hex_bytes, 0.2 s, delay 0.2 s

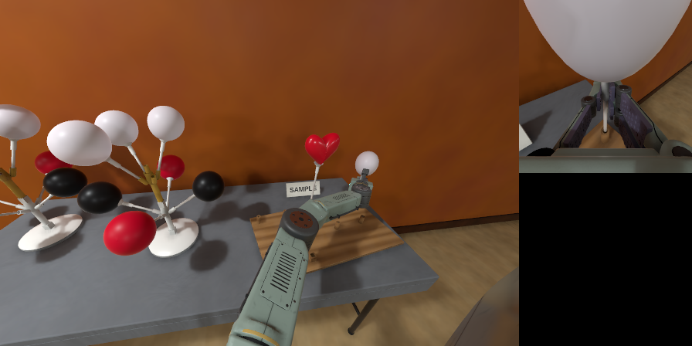R 507 479 723, 50 23 84, 86 0 -51, 8. Base. Camera 639, 0 52 85, 100 0 0

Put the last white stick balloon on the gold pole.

91279C66C8848118A1FF5800800800
